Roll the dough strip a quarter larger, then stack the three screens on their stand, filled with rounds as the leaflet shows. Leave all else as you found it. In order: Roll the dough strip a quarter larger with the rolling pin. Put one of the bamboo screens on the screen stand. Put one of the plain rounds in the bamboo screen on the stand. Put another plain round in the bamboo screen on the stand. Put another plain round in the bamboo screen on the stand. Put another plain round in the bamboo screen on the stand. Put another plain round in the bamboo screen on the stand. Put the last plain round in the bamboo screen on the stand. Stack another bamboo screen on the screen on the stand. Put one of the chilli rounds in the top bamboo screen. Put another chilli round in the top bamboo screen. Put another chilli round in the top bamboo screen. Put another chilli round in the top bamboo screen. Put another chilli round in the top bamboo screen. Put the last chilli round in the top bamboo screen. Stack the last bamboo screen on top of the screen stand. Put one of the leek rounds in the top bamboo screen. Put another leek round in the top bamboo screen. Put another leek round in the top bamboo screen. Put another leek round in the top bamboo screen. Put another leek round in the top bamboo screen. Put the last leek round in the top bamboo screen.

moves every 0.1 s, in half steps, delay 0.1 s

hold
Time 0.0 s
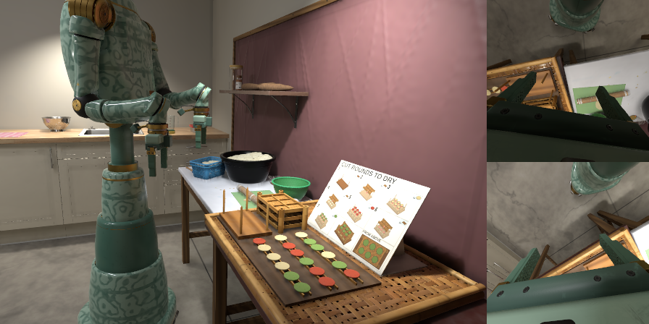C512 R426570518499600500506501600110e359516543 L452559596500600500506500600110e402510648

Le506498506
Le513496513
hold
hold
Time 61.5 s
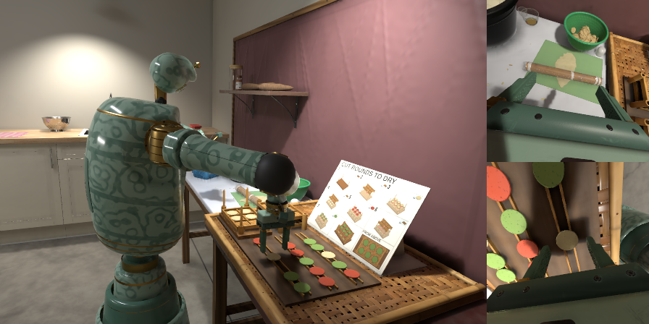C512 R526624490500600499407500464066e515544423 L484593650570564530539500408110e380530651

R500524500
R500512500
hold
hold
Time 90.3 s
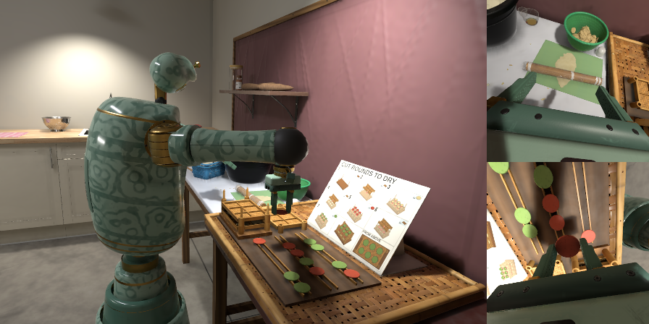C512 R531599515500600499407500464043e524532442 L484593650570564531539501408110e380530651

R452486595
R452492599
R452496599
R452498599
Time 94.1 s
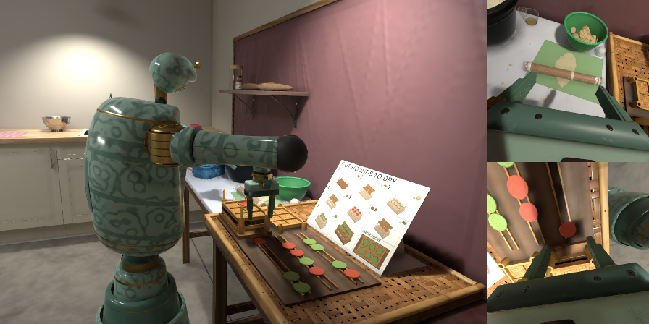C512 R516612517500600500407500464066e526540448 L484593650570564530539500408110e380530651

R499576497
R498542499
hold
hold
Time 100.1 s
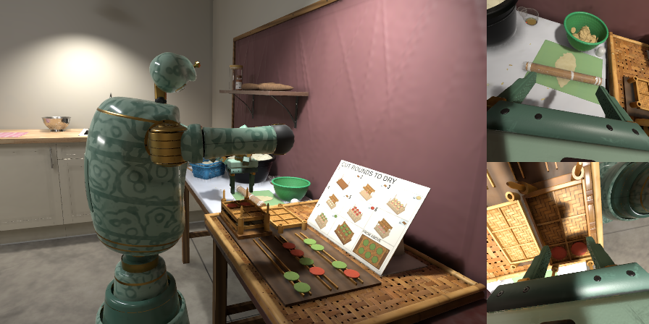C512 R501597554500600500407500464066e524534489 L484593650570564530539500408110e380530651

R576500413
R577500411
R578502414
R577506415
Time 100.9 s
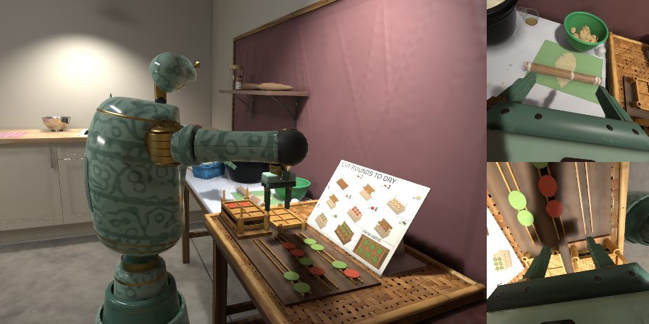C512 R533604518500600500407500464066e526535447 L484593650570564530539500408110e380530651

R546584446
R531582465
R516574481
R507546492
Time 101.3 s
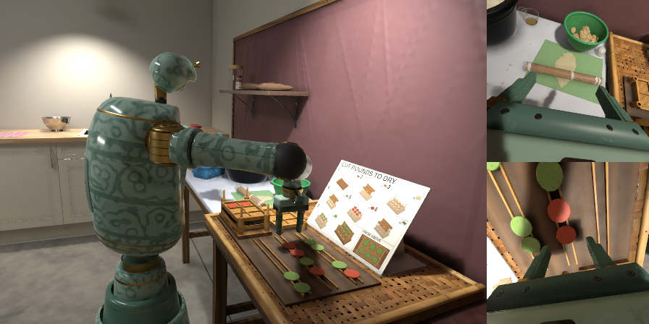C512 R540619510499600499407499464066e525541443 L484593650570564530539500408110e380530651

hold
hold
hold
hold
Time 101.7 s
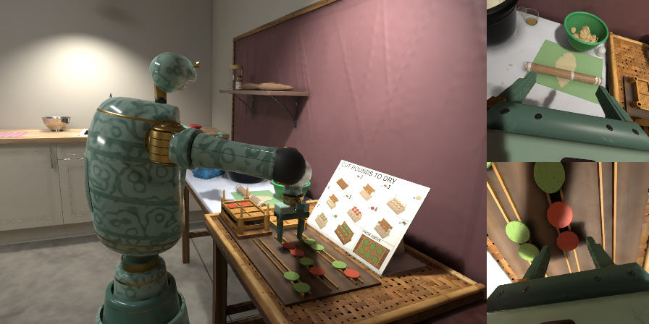C512 R541623509500600499407499465066e524544443 L484593650570564530539500408110e380530651

hold
R497498501
hold
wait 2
R500516500
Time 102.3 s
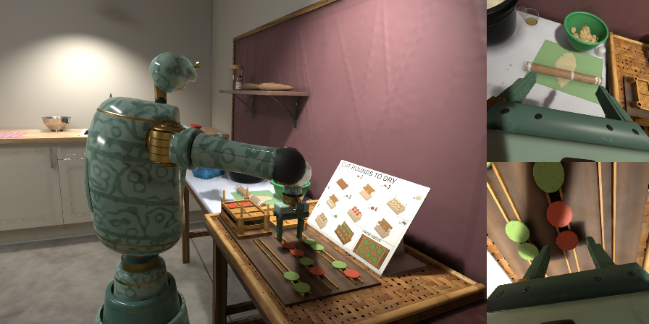C512 R541623509500600499407499465066e524544443 L484593650570564530539500408110e380530651

R500532500
R500534500
R500524500
R498512499
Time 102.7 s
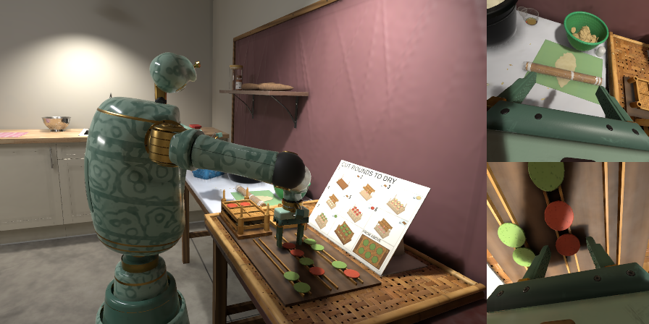C512 R541629509499600499406499465066e524547444 L484593650570564530539500408110e380530651

hold
hold
hold
R500498500501500498478
hold
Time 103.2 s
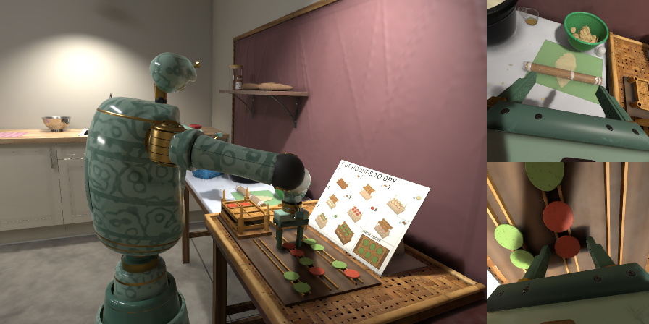C512 R541629509500600499406499465066e524548444 L484593650570564530539500408110e380530651

hold
R500500500500500500497
hold
hold
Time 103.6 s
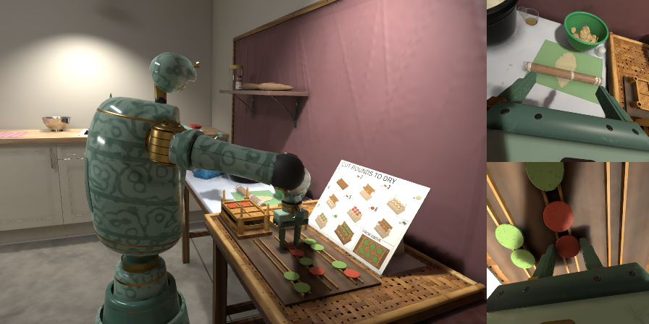C512 R541629509500600500406500465042e524548444 L484593650570564530539500408110e380530651

hold
R498476499
R496450502
R491424515
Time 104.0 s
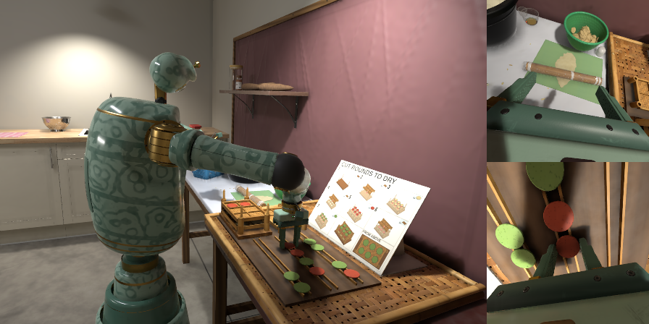C512 R541626509500600500406500465042e524545443 L484593650570564530539500408110e380530651

R481414528
R474410540
R467414550e511450537
R462424559
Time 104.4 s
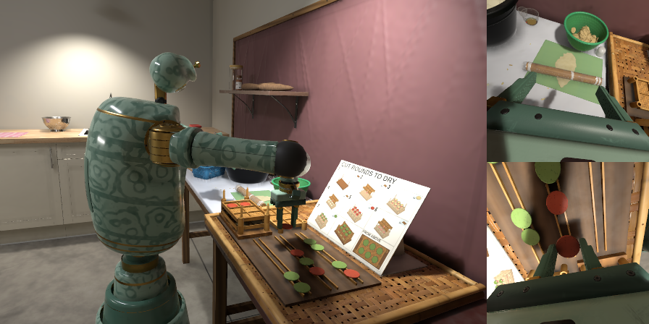C512 R537611514500600500406501465042e525539445 L484593650570564530539500408110e380530651

R455436567
R449454577
R446476582
R443490587
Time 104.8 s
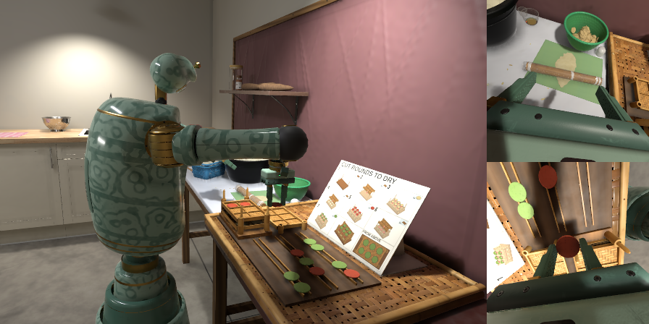C512 R528597528500600500407500465042e527531457 L484593650570564531539500408110e380530651

R443498587500500500500
R443506587
R442516584
R453542570
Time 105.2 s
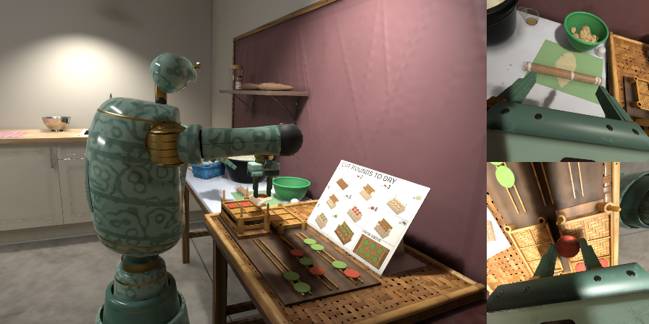C512 R516597547500600499406500465042e527532476 L484593650570564531540501408110e380530651

R466566552
R481570528
R491558511
R499532502
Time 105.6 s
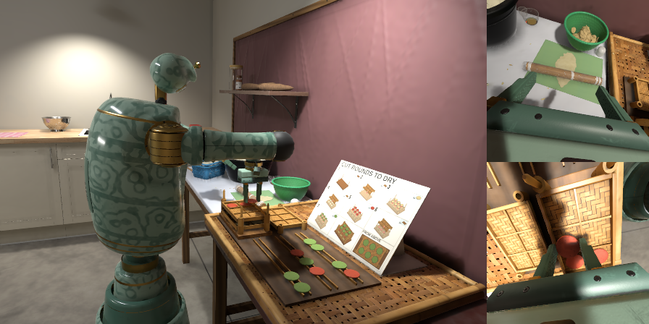C512 R509609559500600499406499465042e524542490 L484593650570564530539500408110e380530651

R501512498
hold
hold
hold
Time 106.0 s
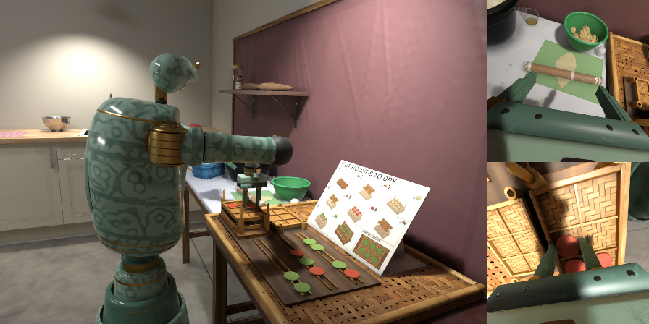C512 R509612559500600500406500465042e524543490 L484593650570564530539500408110e380530651

hold
hold
R501500498
hold
hold
R501502498498500499524
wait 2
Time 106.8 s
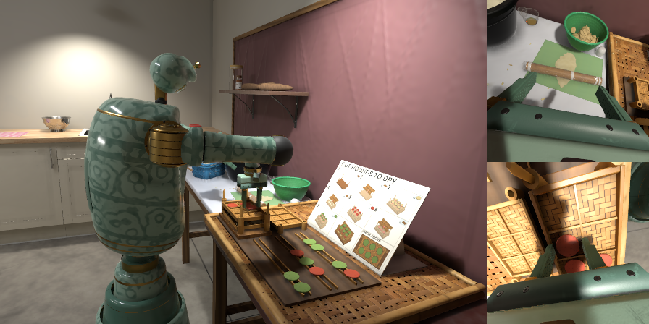C512 R509612559500600500407500464064e524543489 L484593650570564530539500408110e380530651

hold
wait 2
R500468496
R507438488
R520424467
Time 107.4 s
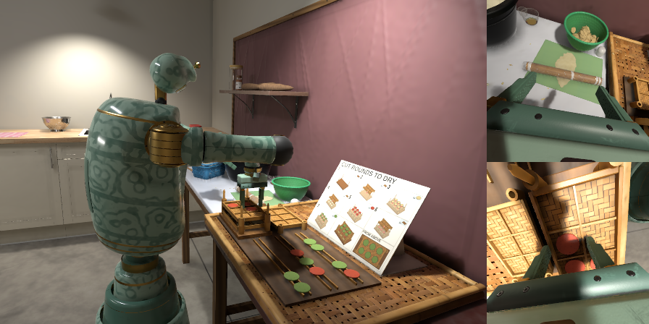C512 R509610558500600499406500465066e524541489 L484593650570564530539500408110e380530651

R531434444
R543456425
R550480413
R553494408499500502500
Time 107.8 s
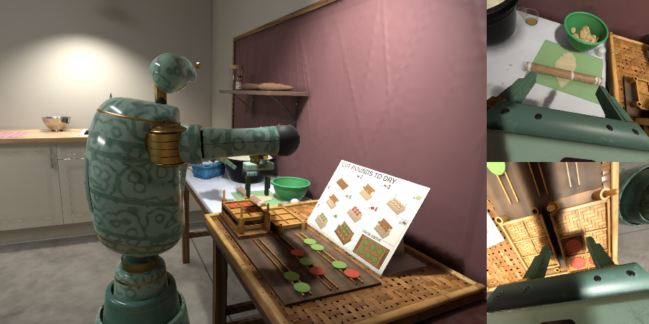C512 R515597548501600500407501465066e527533477 L484593650570564530539500408110e380530651

R555500409
R555506409
R553512408
R551524412500500500500
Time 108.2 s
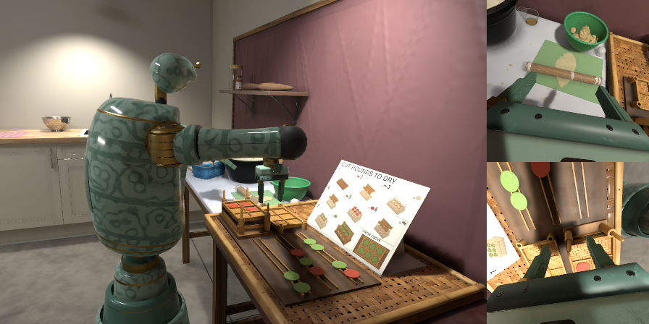C512 R528597527500600500407500464066e527532453 L484593650570564530539500408110e380530651

R549538418e485510428
R548550419
R545554425
R543560425
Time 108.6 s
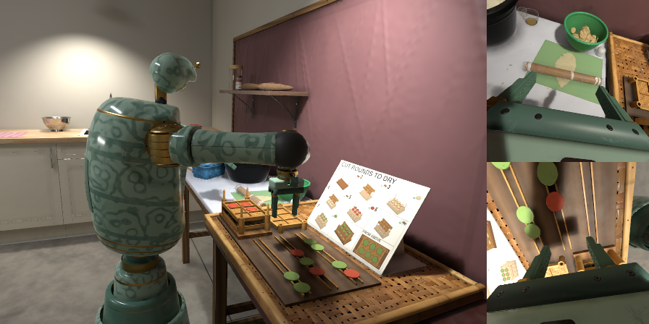C512 R538606509500600500407500464066e523535439 L484593650570564530539500408110e380530651

R538564432500500500500
R529566452
R515562474
R505540491
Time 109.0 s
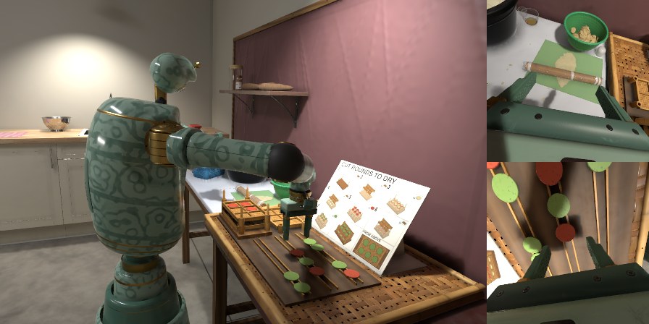C512 R545618498500600500407500464066e521540433 L484593650570564530539500408110e380530651

hold
hold
hold
hold
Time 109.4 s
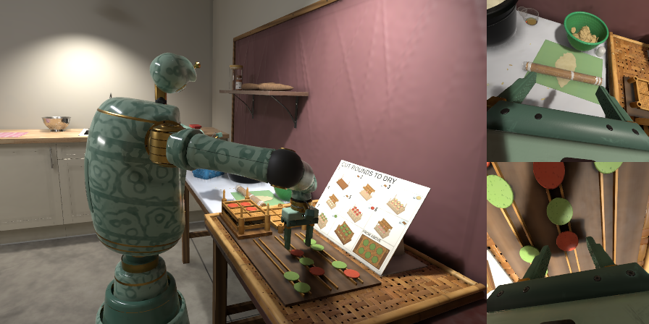C512 R546623497500600500407500464066e521543433 L484593650570564530539500408110e380530651

hold
R499498502
hold
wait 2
R498516499
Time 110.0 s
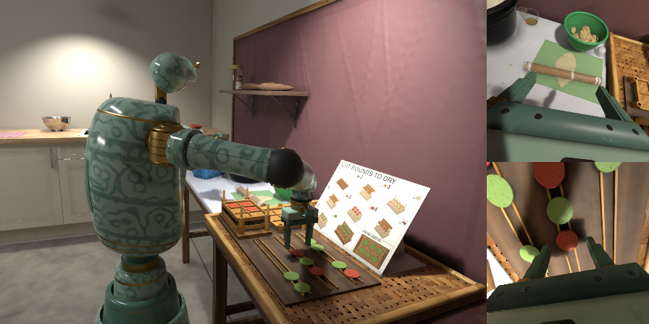C512 R546623497500600500407500464066e521543434 L484593650570564530539500408110e380530651

R498532499
R500534500
R500524500
hold
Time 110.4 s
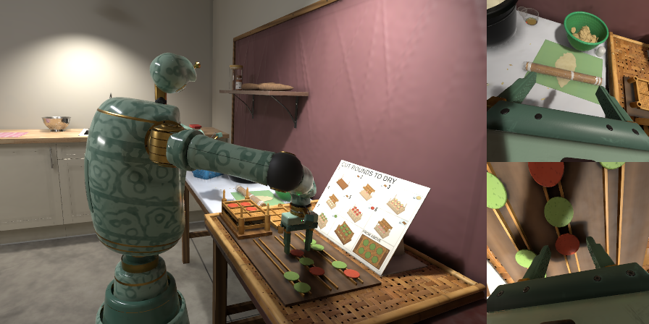C512 R546628497500600499407500464066e521546435 L484593650570564530539500408110e380530651

R498504499
hold
hold
R500498500500500500478
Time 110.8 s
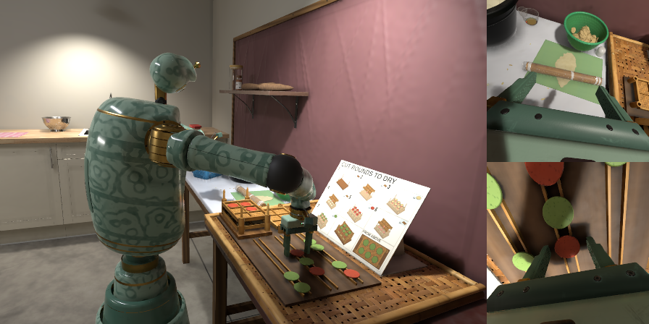C512 R546629497500600499407500464066e521546435 L484593650570564530539500408110e380530651

hold
hold
R500500500500500500497
hold
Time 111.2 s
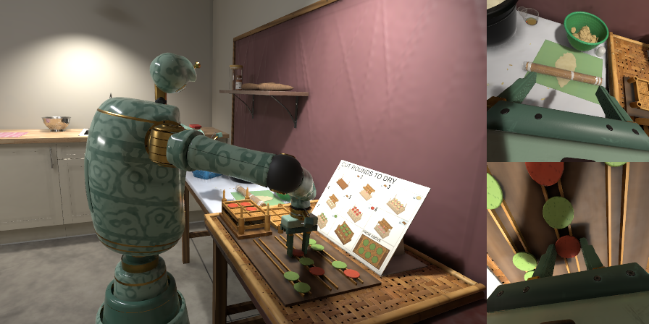C512 R546629497500600499407500464044e521546435 L484593650570564530539500408110e380530651

hold
hold
hold
R497474501
R495448504
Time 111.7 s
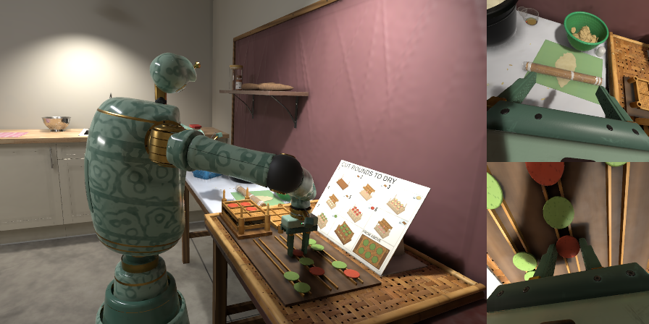C512 R546628497500600499407500464041e521546435 L484593650570564530539500408110e380530651

R481428519e503460499
R466424538e507458511
R452426553
R445434560
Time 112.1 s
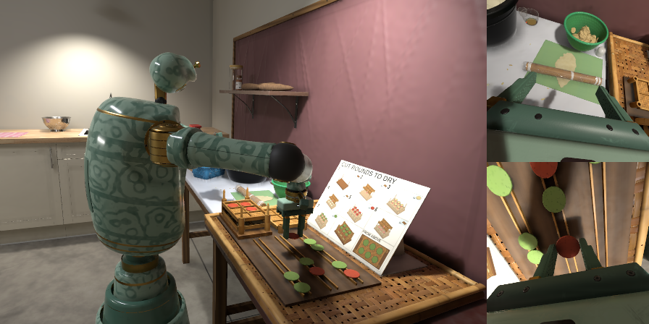C512 R540613504500600500407500464041e522538436 L484593650570564530539500408110e380530651

R440436564
R439440563
R435444569
R433456572
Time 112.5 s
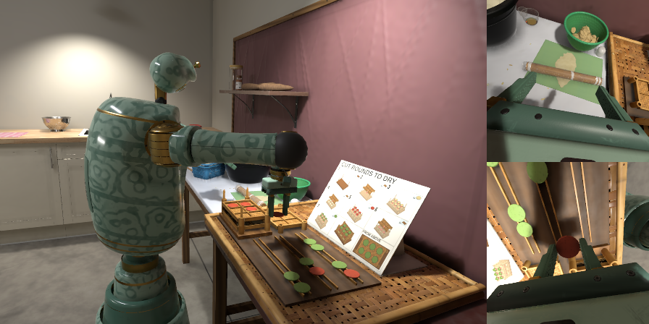C512 R529602516500600500406500465041e525534443 L484593650570564531539501408110e380530651

R431472575500500500500
R429486576
R428494578e504498594
R428500578500500500500
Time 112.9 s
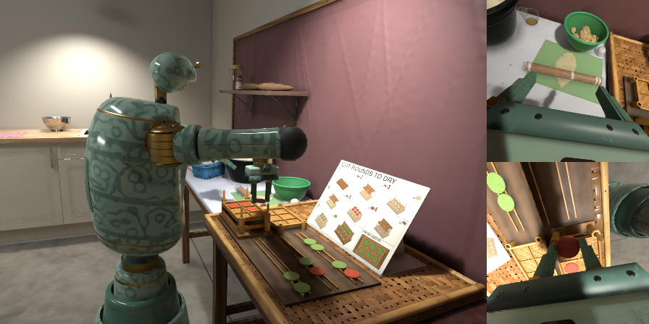C512 R514596532500600499406500465041e528532459 L484593650570564531539501408110e380530651

R428506578
R430516577
R443540564
R454564549
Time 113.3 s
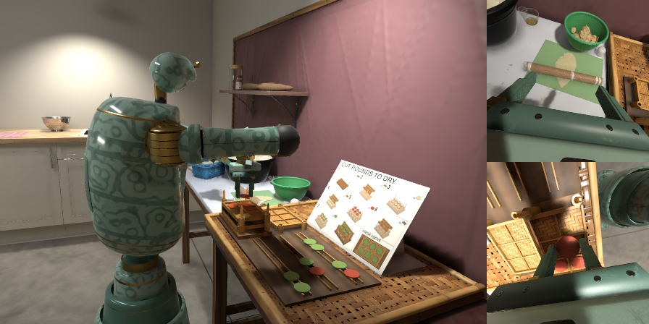C512 R499599548500600499406500465041e526533480 L484593650570564531540501408110e380530651

R473568526
R489556510
R497534501
hold
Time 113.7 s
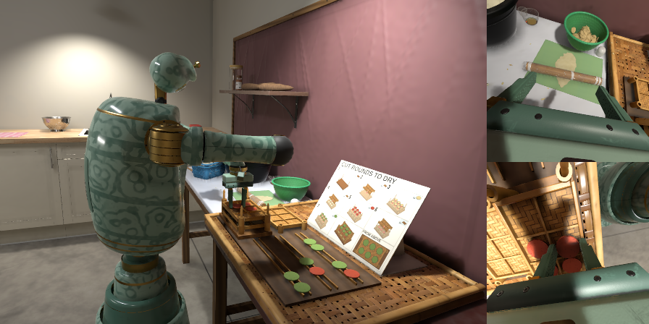C512 R494612553500600499406500465041e524543489 L484593650570564530539500408110e380530651

hold
hold
R501498498500500500524
hold
hold
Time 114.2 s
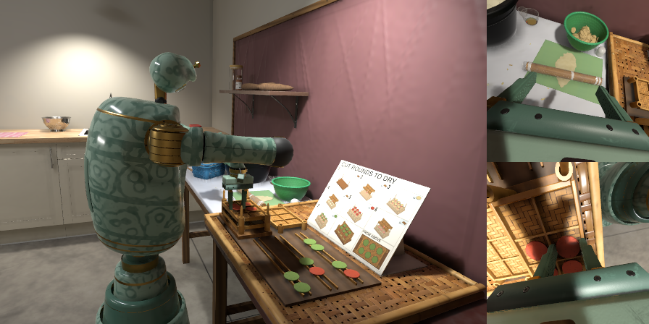C512 R494612553500600499406500465059e524543489 L484593650570564530539500408110e380530651

R500500500
hold
hold
hold
R502466497
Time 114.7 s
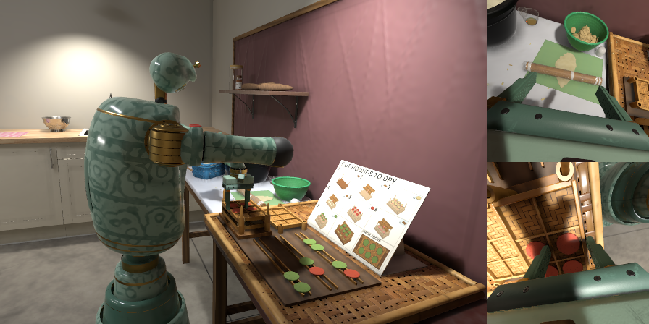C512 R495612553500600499406500465065e524543489 L484593650570564530539500408110e380530651

R507432488
R525422466
R542436441
R556460422
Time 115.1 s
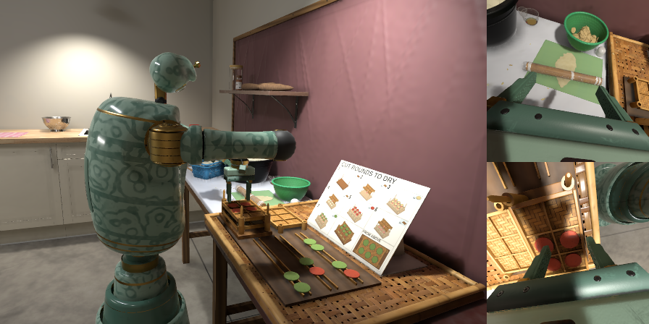C512 R497602550500600500406500465065e525537484 L484593650570564530539500408110e380530651

R562482412
R565496408
R565500411
R566504409
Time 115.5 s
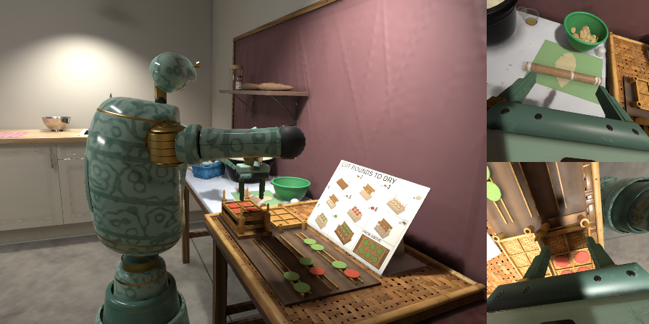C512 R511596531500600500407500465065e527532458 L484593650570564530539500408110e380530651

R566508409
R564518410
R564524413500500500500
R563530414e473504425
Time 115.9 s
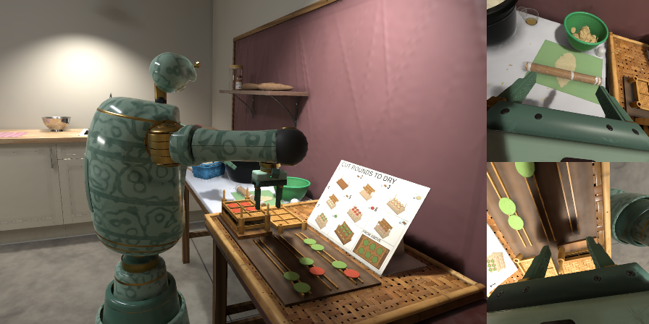C512 R523598514500600500406500465065e524532443 L484593650570564530539500408110e380530651

R561532413
R563532414
R563534414
R562534416
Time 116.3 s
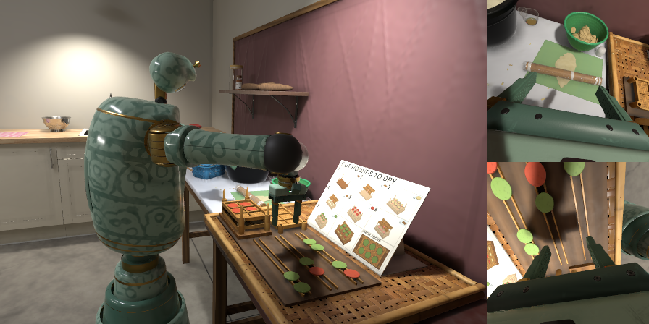C512 R538606494500600500407500464065e517535425 L484593650570564530539500408110e380530651

R563532414500500500500
R563536414
R557542420
R540552445
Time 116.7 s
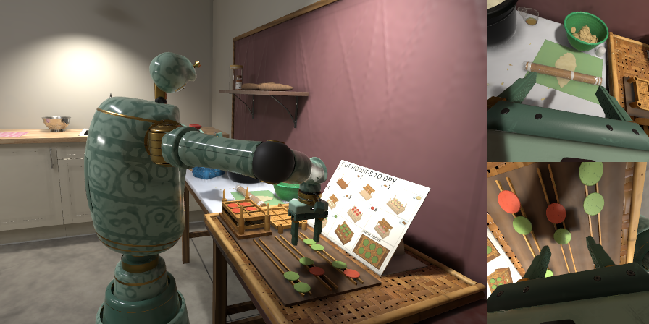C512 R550612478499600500407499464065e513537419 L484593650570564530539500408110e380530651

R523556469
R509538489
hold
R500500500
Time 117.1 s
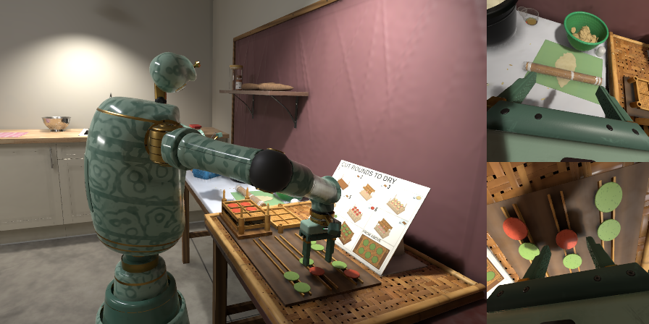C512 R556622470499600500407499464065e512541418 L484593650570564530539500408110e380530651

hold
R500502500
R500516500
R500530500
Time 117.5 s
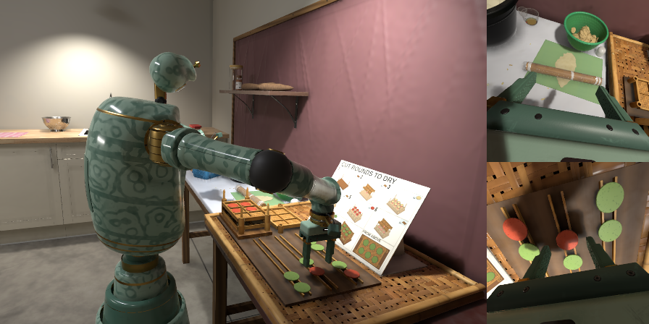C512 R556623470500600499407500464065e512541418 L484593650570564530539500408110e380530651

R498532499e507508509
R498524499
R500512500
hold
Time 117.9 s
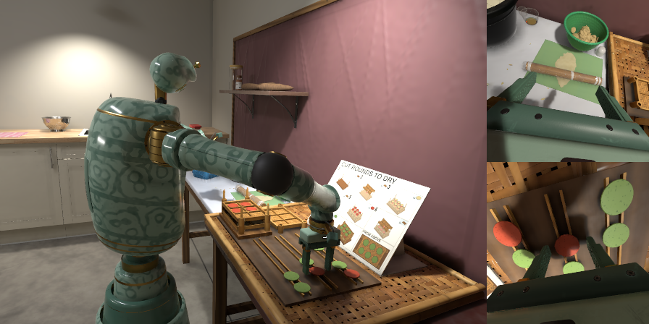C512 R556629470500600499407500464065e513543420 L484593650570564530539500408110e380530651

hold
hold
R500500500500500500478
hold
hold
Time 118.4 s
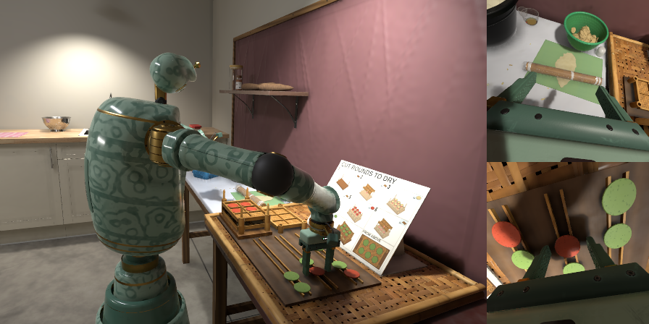C512 R556629470500600499407500464065e513543420 L484593650570564530539500408110e380530651

R498498499
R498498499500500500497
hold
hold
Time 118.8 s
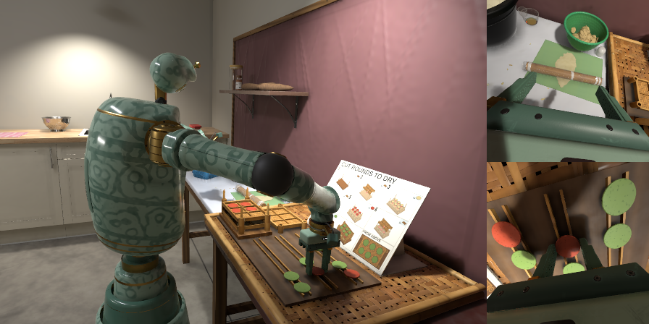C512 R556629470500600499407500464043e513543420 L484593650570564530539500408110e380530651

hold
R499474502
R496450507
R484436530
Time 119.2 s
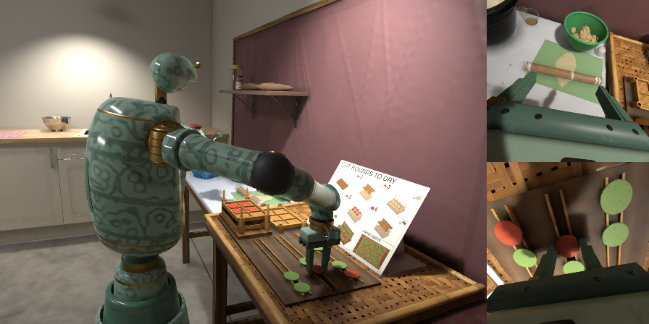C512 R556626470500600499407500464042e513543420 L484593650570564530539500408110e380530651

R467436555
R457444575
R452454583
R449460588
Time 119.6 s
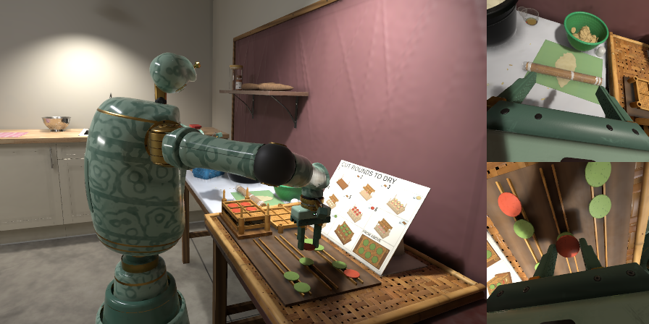C512 R548612484500600500407500464042e516537423 L484593650570564531539501408110e380530651

R448462586e528480550
R449460588
R449460588500500500500
R449460588
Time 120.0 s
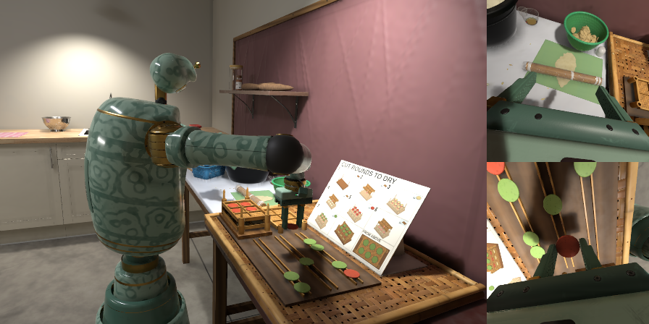C512 R539605501500600500406500465042e520534431 L484593650570564530539500408110e380530651

R450462587
R449466588500500500500
R448472590
R449482593
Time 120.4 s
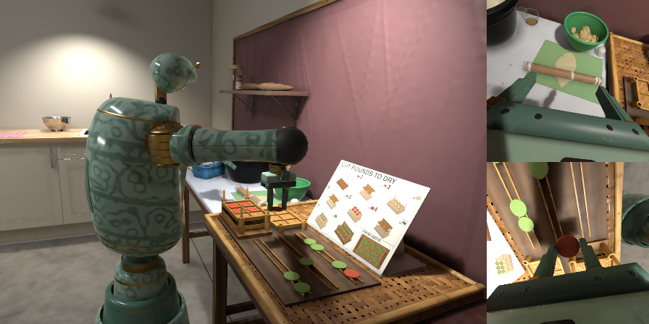C512 R527597522500600499406500465042e526531451 L484593650570564531539501408110e380530651

R449492593
R448504590
R451518585
R466550557e496528565
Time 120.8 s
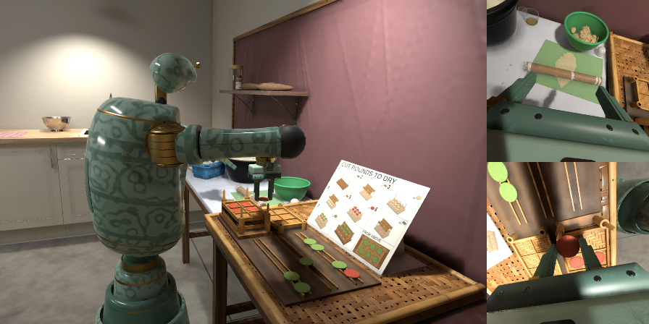C512 R516598541500600499406500465042e528533470 L484593650570564531540501408110e380530651

R482574529
R496570507
R498550499
R501522498
